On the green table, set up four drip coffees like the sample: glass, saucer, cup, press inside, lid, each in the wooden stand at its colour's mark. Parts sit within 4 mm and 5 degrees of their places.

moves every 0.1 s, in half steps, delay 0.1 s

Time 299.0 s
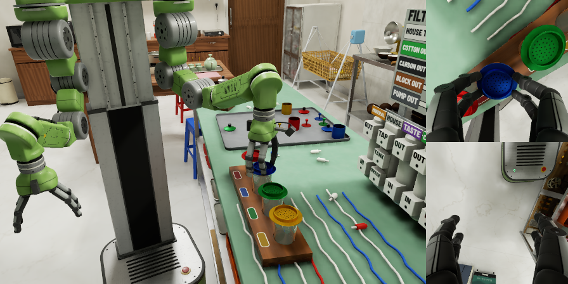C524 R382623422500600500592500540126t518426647i518574647m482574647r482426647e375586495 L531608456500600500450500414053t519534646i518465646m482465646r482536646e484567513

hold
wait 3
L498500504
L498502506
L497506507
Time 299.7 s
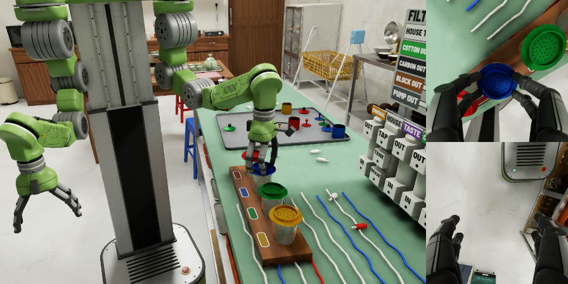C524 R382623422500600500592500540126t518426647i518574647m482574647r482426647e375586495 L531608456500600500450500414053t519534646i518465646m482465646r482536646e484568513

L498508506
L497510503
L497510501
L499510502
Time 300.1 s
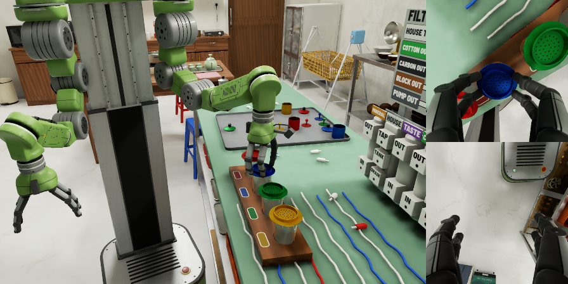C524 R382623422500600500592500540126t518426647i518574647m482574647r482426647e375586495 L531610457500600500450500414053t519534646i518465646m482465646r482536646e483569514

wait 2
Li500519496m500520496r500479496
Lt500491498i500515497m500515497r500484497
L499498502t500501500i500503500m500503500r500496500
L499496502t500508500i500493500m500493500r500506500
L499486502t500510500i500490500m500491500r500508500
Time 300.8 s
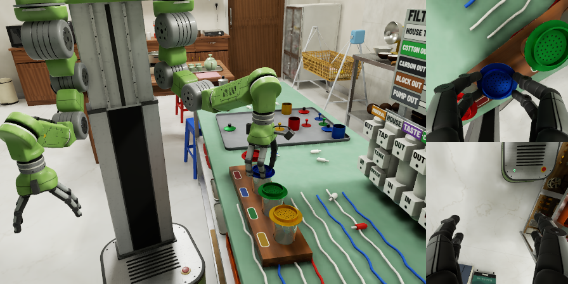C524 R382623422500600500592500540126t518426647i518574647m482574647r482426647e375586495 L531611457500600500450500414054t519535646i518465646m482465647r482536646e483570514

L500472504t499510500i500489500m500489500r500509500
L506456511500496500500t500504500i500495500m500495500r500505500
L517448522500492500500
L536458543499484497500
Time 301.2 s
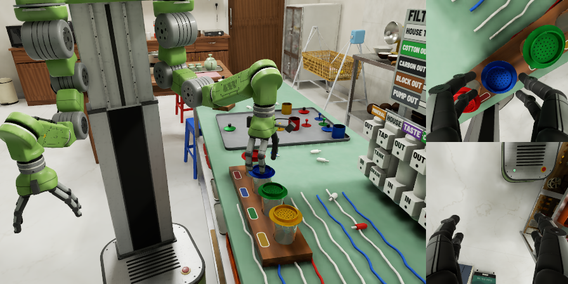C524 R382623422500600500592500540126t518426647i518574647m482574647r482426647e375586495 L531606458500600500451500413073t518545646i518455646m482456647r482544647e483566514

L553478565498476495500
L564494581498472495500t500499500
L565500588499470493500
L565506592500468494500
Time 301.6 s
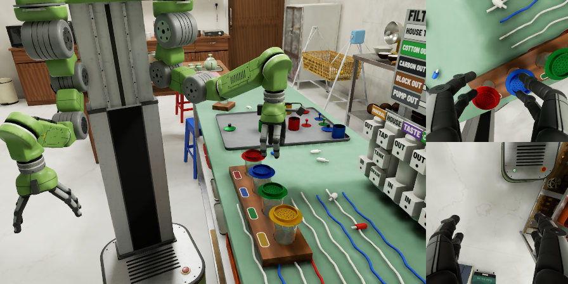C524 R382623422500600500592500540126t518426647i518574647m482574647r482426647e375586495 L541600469503600498464499407073t519545646i518455646m482456647r482544646e485564518

L564508592500466494500
L561510593500468494500
L558508596501468492500
L557508597501468492500
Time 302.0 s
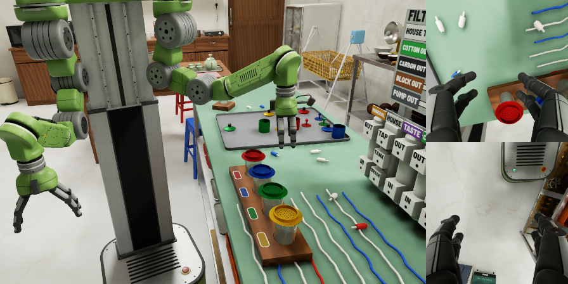C524 R382623422500600500592500540126t518426647i518574647m482574647r482426647e375586495 L555602488507600499487499401072t519544646i518455646m482456647r482544646e487567523

L554508599500468494500
L552508600500470494500
L547508600503470493500
L544508603503472493500
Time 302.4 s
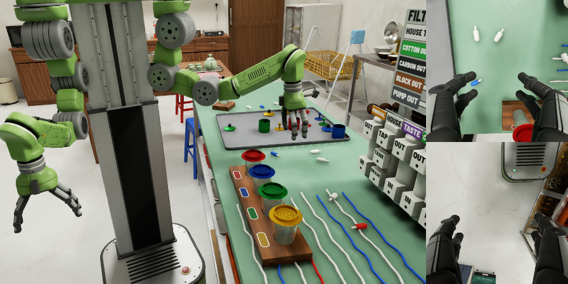C524 R382623422500600500592500540126t518426647i518574647m482574647r482426647e375586495 L568604511512599501512499401072t519544646i518455646m482456647r482544646e491569528

L543508605503472493500
L541508604503472493500
L539508605503472493500
L534506605502474494500
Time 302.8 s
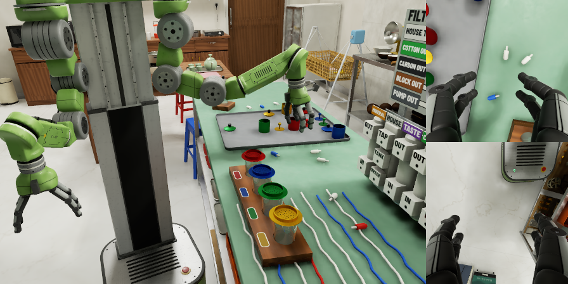C524 R382623423500600500592500540126t518426647i518574647m482574647r482426647e375586495 L578606533515599505533500405072t519544646i518455646m482456647r482544646e495571533

L531506606504474495500
L529508607505474493500
L526508608505476493500
L524506610505476493500
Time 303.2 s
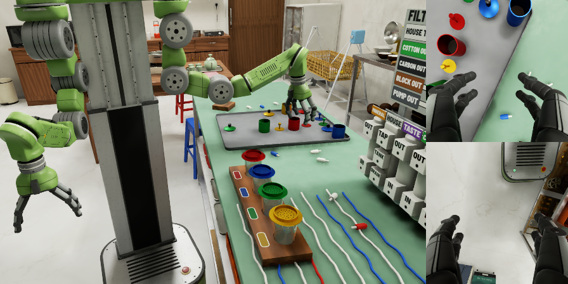C524 R382623423500600500592500540126t518426647i518574647m482574647r482426647e375586495 L585608556517598510550500413072t519544646i518455646m482456647r482544646e501571539

L522506609504476495500
L519506610504478495500
L515506608505478493500
L513506609505478493500
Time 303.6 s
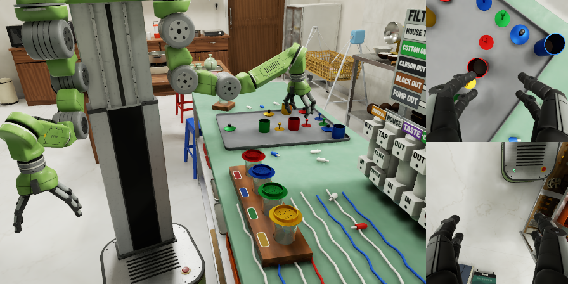C524 R382623423500600500592500540126t518426647i518574647m482574647r482426647e375586495 L589610579518597515563500423072t519544646i518455646m482456647r482544646e507571547

L508506610505480493500
L506506611506480496500
L503506612506480496500
L501506611506482496500
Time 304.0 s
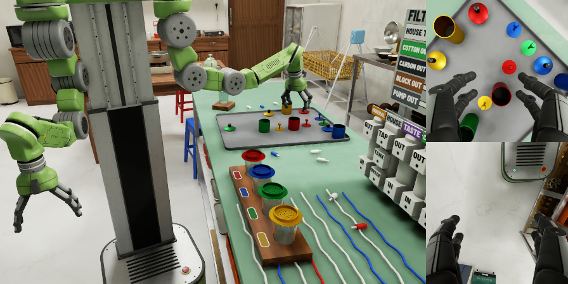C524 R382623423500600500592500540126t518426647i518574647m482574647r482426647e375586495 L592611602517596520574500433072t519544646i518455646m482456647r482544646e512569556

L499506610507482494500
L495506611507482494500
L492506607504482495500
L491506600506484496500
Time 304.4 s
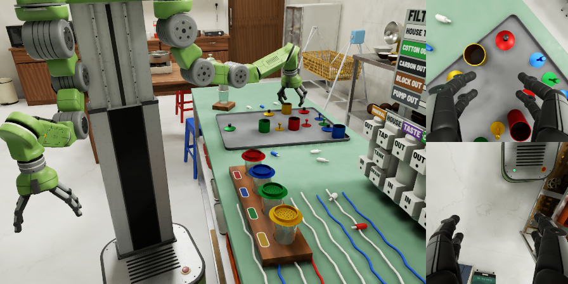C524 R382623423500600500592500540126t518426647i518574647m482574647r482426647e375586495 L591613626517595526583500444072t519544646i518455646m482456647r482544646e516565566

L490504587506488496500
L492504562503492497500
L494500536503494497500
L496498514
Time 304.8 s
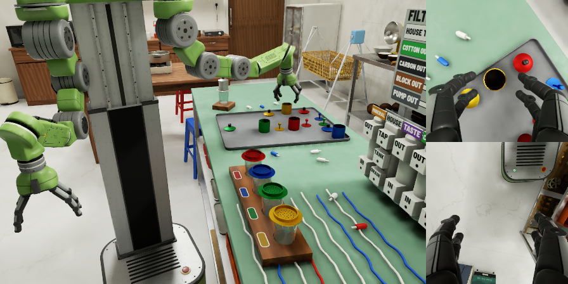C524 R382623423500600500592500540126t518426647i518574647m482574647r482426647e375586495 L590615642516594529587500451072t519544646i518455646m482456647r482544646e519559576

L499498502
hold
hold
hold
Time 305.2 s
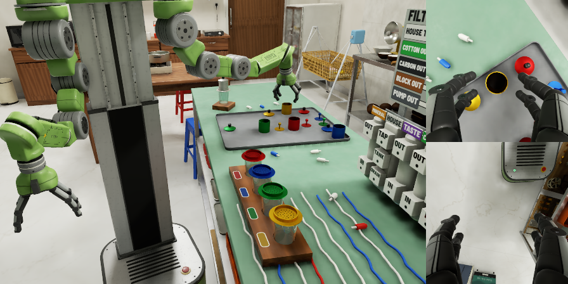C524 R382623423500600500592500540126t518426647i518574647m482574647r482426647e375586495 L589615643517594530588500452072t519544646i518455646m482456647r482544646e519559577

hold
L498498499
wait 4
L496498498
hold
hold
hold
L498508499t500497500i500503500m500503500r500497500
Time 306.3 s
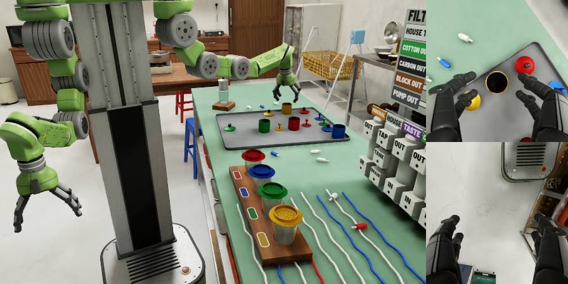C524 R382623423500600500592500540126t518426647i518574647m482574647r482426647e375586495 L589615643517594530588500452072t519544646i518455646m482456647r482544646e518560576

L497522497t500491500i500509500m500508500r500491500
L497538497t500488500i500512500m500512500r500488500
L498546499t500488500i500512500m500512500r500488500
L498542499t500489500i500512500m500512500r500488500
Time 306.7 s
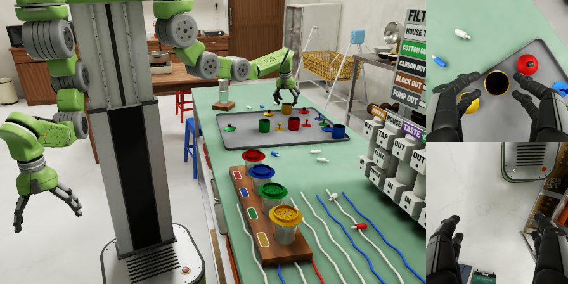C524 R382623423500600500592500540126t518426647i518574647m482574647r482426647e375586495 L589620643516594530588500452054t519534646i518464646m482464647r482536647e518561576

L496532498t500493500i500508500m500508500r500492500
L496516498i500506499m500507499r500494499
Lt500492498i500513497m500513497r500487497
L498498499t500486496i500519494m500519494r500481494
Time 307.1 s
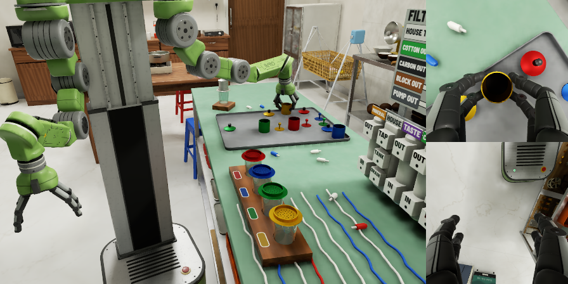C524 R382623423500600500592500540126t518426647i518574647m482574647r482426647e375586495 L589626643516594530588500452038t519527646i518473646m482473647r482527646e518563576

Lm500519494r500481494
hold
hold
L498484499
L499468497
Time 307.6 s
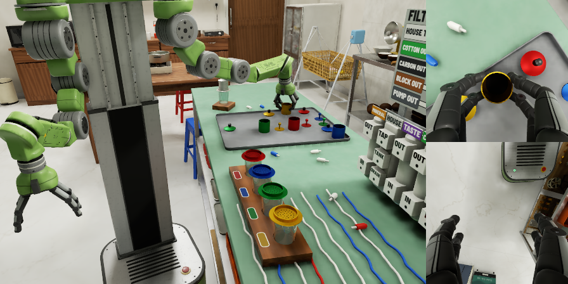C524 R382623423500600500592500540126t518426647i518574647m482574647r482426647e375586495 L589626643516594530588500452034t519525646i518475646m482475646r482525646e518563576

L499448487500502500500
L499438471499504502500
L502442442500508500500
L503456415500512500500
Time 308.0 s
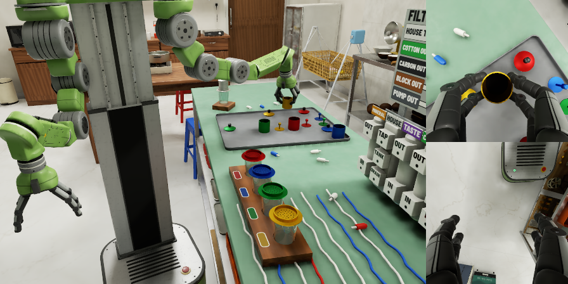C524 R382623423500600500592500540126t518426647i518574647m482574647r482426647e375586495 L589616639517594530587500450034t519525646i518475646m482475646r482525646e517562574

L503466395499516502500
L502468390499518502500
L501470388499518502500
L499474387497518501500
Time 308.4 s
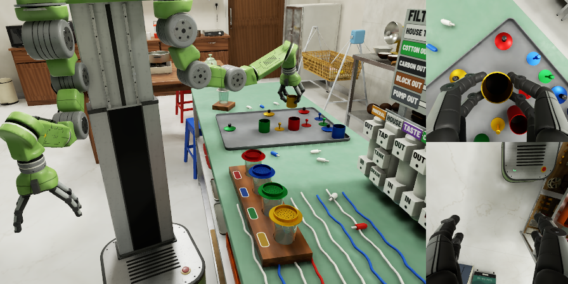C524 R382623423500600500592500540126t518426647i518574647m482574647r482426647e375586495 L590608618521594528580500440034t519525646i518475646m482475646r482525646e513567564

L499478387497520501500
L496484386497520501500
L493488387499520502500
L494492385498522504500
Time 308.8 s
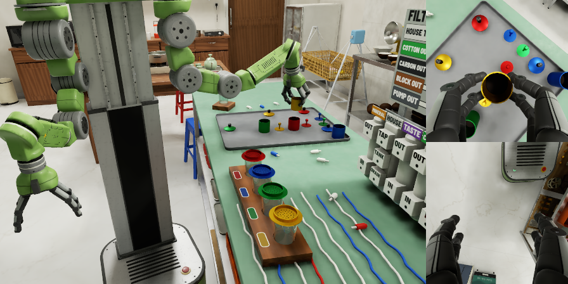C524 R382623423500600500592500540126t518426647i518574647m482574647r482426647e375586495 L590604594524594524571500430034t519525646i518475646m482475646r482525646e508571553

L491492386499524502500
L489492385497524501500
L487492386497524501500
L487490386497524501500
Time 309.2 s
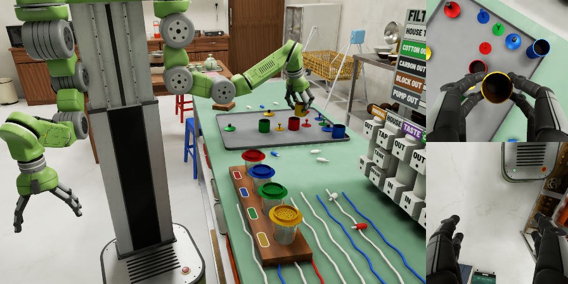C524 R382623423500600500592500540126t518426647i518574647m482574647r482426647e375586495 L588603570527594520559500419034t519525646i518475646m482475646r482525646e502573543

L485490385499526502500
L483492385499526502500
L480492388499526502500
L480492388497528501500
